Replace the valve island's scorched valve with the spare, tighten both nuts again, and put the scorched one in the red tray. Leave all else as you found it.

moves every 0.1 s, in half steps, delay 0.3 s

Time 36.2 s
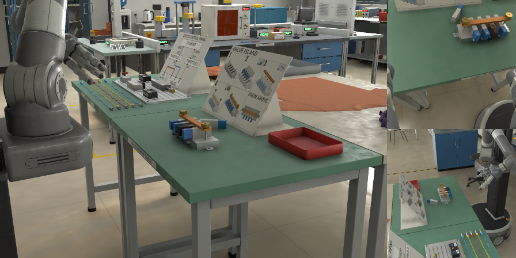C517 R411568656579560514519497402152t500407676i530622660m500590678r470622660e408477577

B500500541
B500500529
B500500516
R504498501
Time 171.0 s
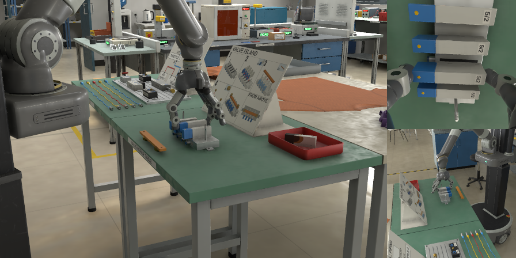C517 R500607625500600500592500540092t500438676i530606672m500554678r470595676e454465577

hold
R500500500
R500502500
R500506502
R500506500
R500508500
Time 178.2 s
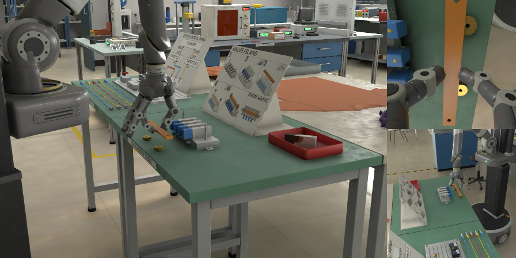C517 R475605619500600500408500460016t500479675i530602673m500519678r470602673e466460555

R576468533
R570482530
R561498526r500498501
R543514519
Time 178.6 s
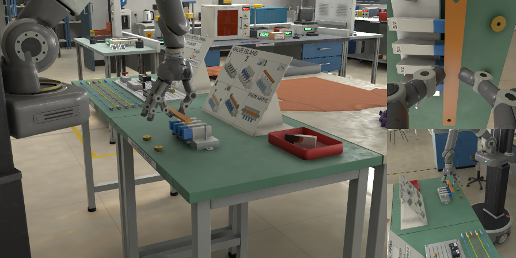C517 R493595627499600500408500460016t500479675i530596676m500519678r470598675e469462553

R527524510
R511522506
R502514502
R498508500502498500500
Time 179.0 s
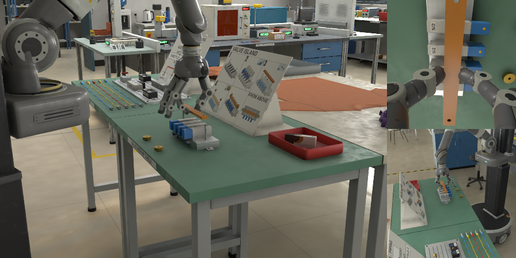C517 R501597630499600500408499460016t500479675i530595676m500519678r470597676e474469556

hold
hold
hold
R500500500
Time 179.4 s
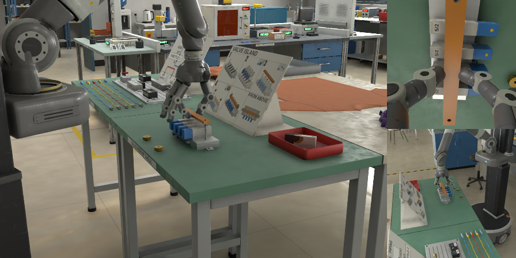C517 R501600630499600501409499459016t500479675i530595676m500519678r470597676e475470556

hold
R500504498
R500506500
R500510500
R500510500
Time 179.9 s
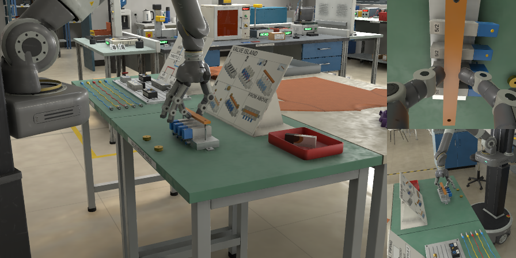C517 R501600630499600501409500459016t500479675i530595676m500519678r470597676e475470556

R500508500
R500504500
R500502500
hold
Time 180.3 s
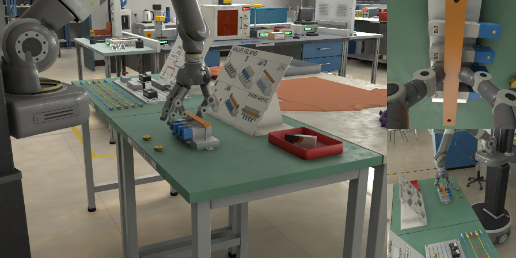C517 R501602630499600501409500459016t500479675i530595676m500519678r470597676e476471557

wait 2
R500502500
R500506500
R500510500
R500514500t500508498m500487495r500499500
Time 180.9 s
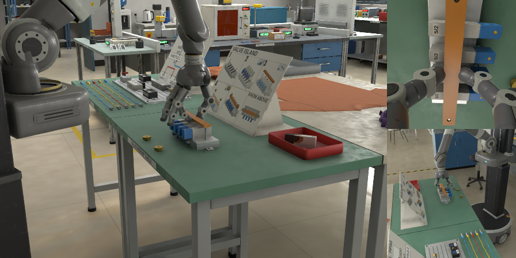C517 R501603630499600501409500459016t500479675i530595676m500519678r470597676e476472557

R500512500t500503499m500495498
R500506500t500499500m500501500r500501500
R500502500t500498500m500502500r500501500
Rt500497500m500503500
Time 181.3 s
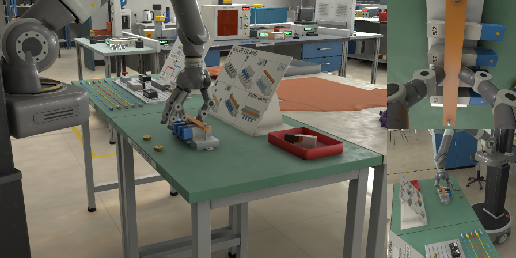C517 R501606630499600501409499459017t500479676i530595676m500519678r470596676e477473558

Rt500496500m500504500
Rt500491500i500514493m500507500r500513492
Rt500490500i500520489r500520487
Rt500490500i500522486r500520487
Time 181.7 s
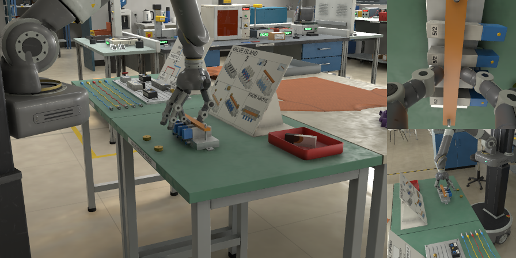C517 R501606630499600501409500459024t500476675i530595676m500524678r470597676e477473558

Rt500493500i500515489r500515490
R502502500i500510492r500509493
Ri500507494m500499500r500506495
Rt500504499i500501499m500493498r500502498
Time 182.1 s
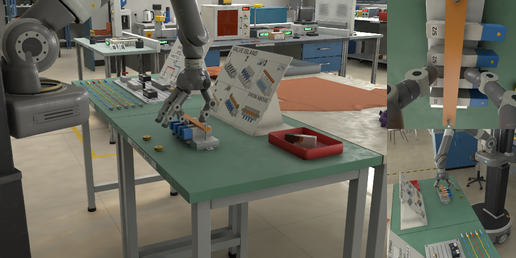C517 R501606630499600501409500459038t500467675i530618663m500528678r470619662e477473558

Rt500509498i500493506m500486496r500498501
R500500500500502500500t500512498i500492506m500483495r500492506
Rt500500501i500504497m500506502r500503497
R500492500i500507494m500511503
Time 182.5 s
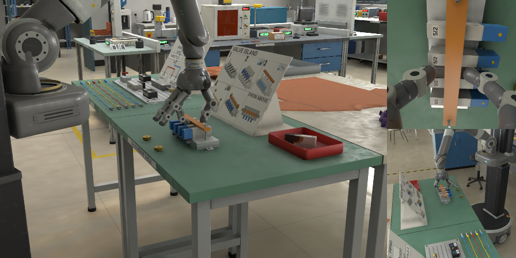C517 R501606630499600501409500460027t500471674i530619661m500521676r470620660e477473558

R500482500t500494503m500512503
R495470493500498500500m500505501
R488460488500494500500t500497501i500503497m500502500
R472462473498488500500t500498500
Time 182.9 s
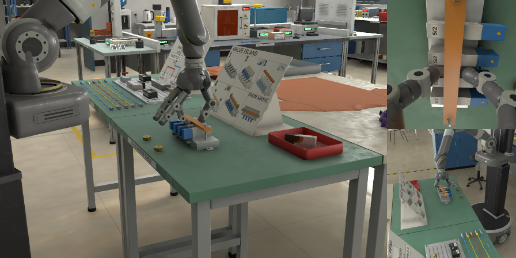C517 R501604630499600501408500460035t500470675i530623659m500529678r470624657e477472558

R457472454498484500500
R441490440500478500500
R432510430500474500500
R431530428498472500500
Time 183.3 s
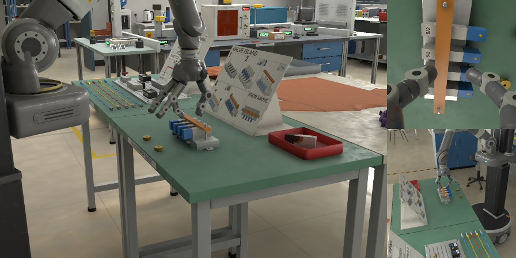C517 R495597624500600500412500453040t500467676i530622660m500531678r470624657e472464552

R432542432498472500500
R441548442500478500500
R453548452500484502500
R471538469498488502500
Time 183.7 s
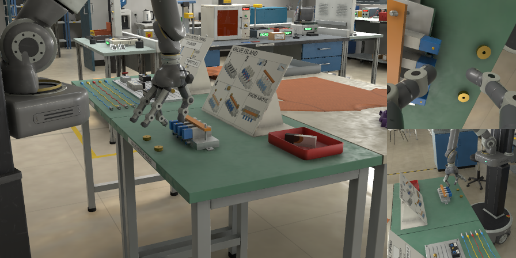C517 R479604607501600500425501434040t500467676i530622659m500531678r470625657e467458546

R484526485
R493512495500498500500
R498504498
hold
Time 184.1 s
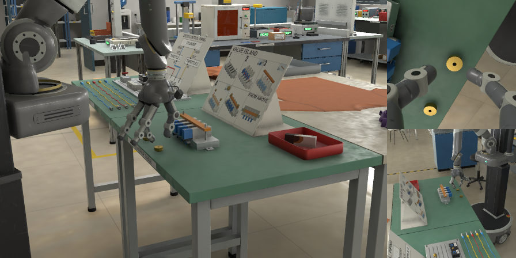C517 R473611602501600500430500429040t500467676i530622659m500531678r470625657e467459548

hold
R500508500
R500518500
R500528500500500502500
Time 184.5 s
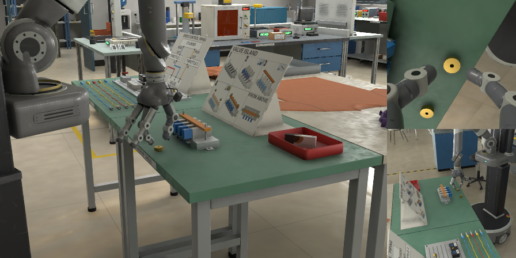C517 R473611601501600500430501428040t500467676i530622659m500531678r470625657e467459548

R502530498t500505500i500503497m500495500
R502522498t500513500m500487500
R500512500t500513500m500487500
Ri500503497m500492499
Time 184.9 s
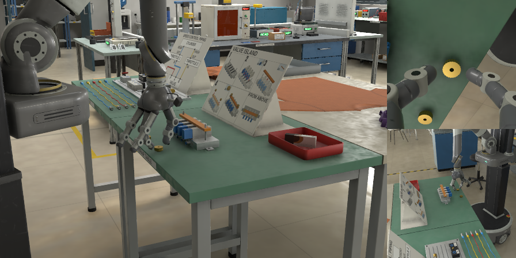C517 R473617601499600500430500428039t500468676i530622659m500530678r470625657e470462551

Rt500503499i500502498m500496498r500499502
Rt500505497i500499501m500490496r500495505
Rt500508496i500495504m500486494r500493506
Ri500493506m500487495r500491507
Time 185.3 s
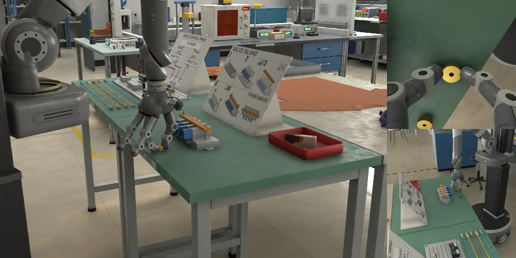C517 R473618601500600500430500428023t500476677i530621660m500522679r470625657e470463552

R498494500t500510497i500492506m500486495r500492506
R500486500i500493505r500492506
R502468500i500495503r500492505
R508454501500502500500i500499501r500492505
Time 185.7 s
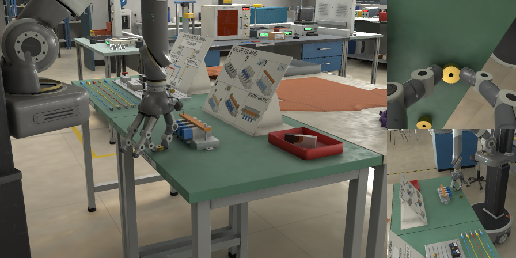C517 R473618601500600500430500428021t500476676i530614666m500521678r470616664e470463552

R525446506500506500500i500501499r500492505
R543446509500510500500r500492505
R567450513500514500500r500492504
R582456517500518500500
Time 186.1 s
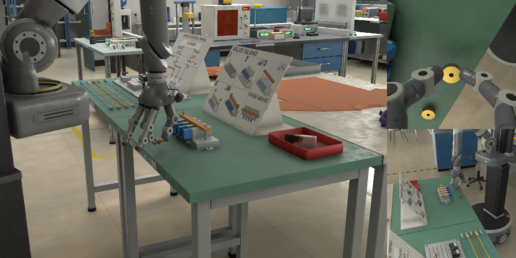C517 R477607602500600500428500431021t500477676i530605672m500521678r470605672e468458546

R590460521500520502500
R590462519500522500500r500496502
R584468518500520500500
R574478516500516500500
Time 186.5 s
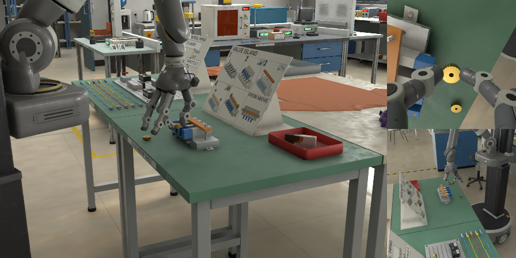C517 R492598605500600500420500440021t500477676i530603674m500521678r470598675e470458541

R557498511500512498500
R535514508500508498500
R513520504
R504516501
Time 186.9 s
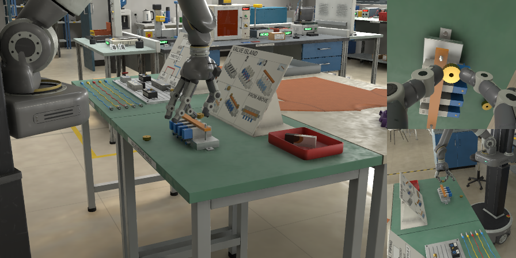C517 R509595609499600500413500451021t500477676i530603674m500521678r470595677e474462541

R500508498
hold
hold
hold
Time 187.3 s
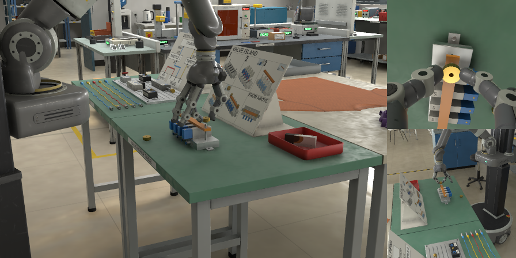C517 R511597609500600500412500452021t500477676i530603674m500521678r470595677e476465542

R500502500
R498504500
R498506500
R498506500
R500508500
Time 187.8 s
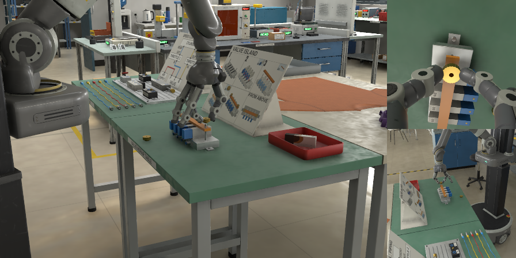C517 R510598609500600500412500452021t500477676i530603674m500521678r470595677e476465542

R500510500
R500508500
R500508500
hold
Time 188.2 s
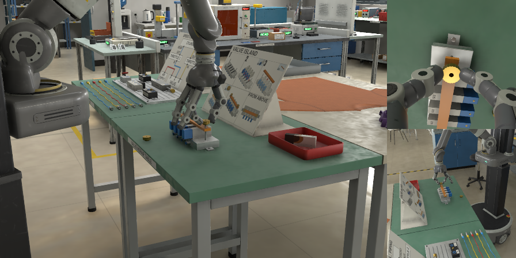C517 R510600609500600500412500452021t500477676i530603674m500521678r470595677e477466543

hold
hold
R500502500500546500500
R500502500500592500500t500510497m500485495
R500500502500606500500
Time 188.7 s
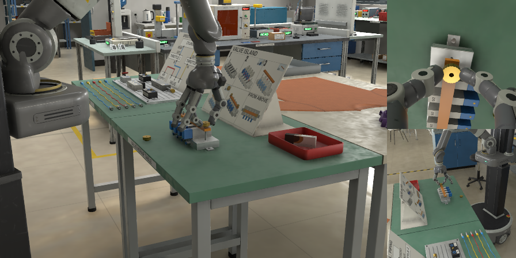C517 R510601609500600500412500452021t500477676i530603674m500521678r470595677e477466543

R500500502500606500500
R500500500500606500500
R500500500500608500500
R500500502500612500500
